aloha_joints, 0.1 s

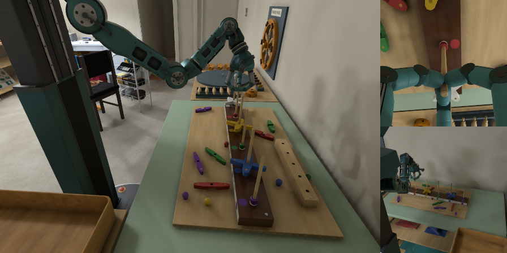R joints -21 45 89 -32 -106 -141, 584 135 164, 0 2 -100, -82 57 2, 3, tips 0 -9 135, 9 5 136, -9 5 136. Torso joints 620. Base. Camera 476 -694 476, -10 85 -51, 99 11 -1
[-0.366, 0.787, 1.555, -0.567, -1.854, -2.465, 0.02, 0.000, -0.009, 0.135, 0.009, 0.005, 0.136, -0.009, 0.005, 0.136, 0.620, 0.000, 0.000, 0.000]

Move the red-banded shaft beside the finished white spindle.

[-0.366, 0.786, 1.555, -0.567, -1.853, -2.464, 0.04, 0.000, -0.011, 0.135, 0.011, 0.006, 0.136, -0.011, 0.006, 0.136, 0.620, 0.000, 0.000, 0.000]
